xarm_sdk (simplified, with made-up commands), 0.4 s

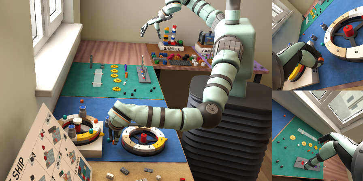R 447 -107 1056, 0 0 -100, 100 0 0, 81, tips 13 -10 103, 18 89 104, 3 90 105. L 423 517 796, 1 1 -100, -57 82 0, 9, tips 13 -28 104, 18 -50 105, 3 -48 105. Base. Camera 162 1348 1428, 21 -88 -43, -96 -26 8
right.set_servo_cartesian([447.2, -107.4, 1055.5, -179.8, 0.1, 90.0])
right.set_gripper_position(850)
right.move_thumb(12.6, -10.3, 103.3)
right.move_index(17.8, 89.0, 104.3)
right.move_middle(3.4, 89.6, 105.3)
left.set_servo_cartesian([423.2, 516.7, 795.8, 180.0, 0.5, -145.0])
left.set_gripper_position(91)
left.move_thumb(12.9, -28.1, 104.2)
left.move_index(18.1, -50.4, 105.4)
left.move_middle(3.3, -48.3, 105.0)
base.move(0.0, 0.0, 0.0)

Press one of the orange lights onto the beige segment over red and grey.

right.set_servo_cartesian([446.2, -107.5, 1056.0, -179.9, 0.0, 90.0])
left.set_servo_cartesian([372.0, 499.0, 817.2, 180.3, 0.0, -145.5])
left.set_gripper_position(0)
left.move_thumb(13.8, -40.9, 100.3)
left.move_index(16.9, -41.3, 102.5)
left.move_middle(3.3, -44.3, 103.0)
